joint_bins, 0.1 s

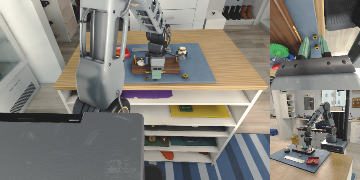R joints 26 13 125 0 42 -116, 382 -156 50, 0 0 -100, -100 -1 0, 28. Torso joints 457. Base. Camera -208 -115 503, 73 7 -68, 5 -100 -5

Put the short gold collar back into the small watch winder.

128 129 128 128 126 128 75 128 128 128 128
